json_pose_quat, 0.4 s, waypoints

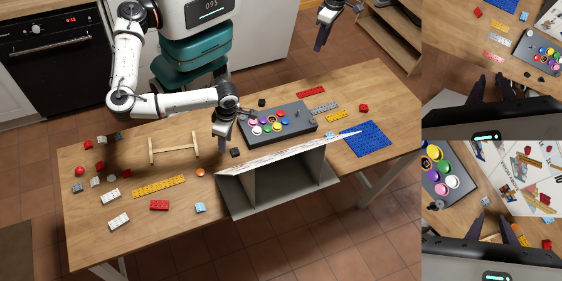R 443 -150 92, 0 0 -100, 53 -85 0, 43. L 360 360 232, 0 -1 -100, 30 -95 1, 37. Base. Camera 928 -543 1046, -46 31 -83, 57 82 -1
{"right": {"position": [0.443, -0.150, 0.092], "rotation": [0.001, -0.961, -0.277, -0.002], "gripper": 0.043}, "left": {"position": [0.360, 0.360, 0.232], "rotation": [0.003, 0.988, 0.154, -0.001], "gripper": 0.037}, "base": [0.000, 0.000, 0.000]}

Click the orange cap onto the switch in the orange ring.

{"right": {"position": [0.454, -0.257, 0.060], "rotation": [0.001, -0.947, -0.320, 0.001]}, "left": {"position": [0.360, 0.360, 0.233], "rotation": [0.002, 0.988, 0.154, -0.001]}}
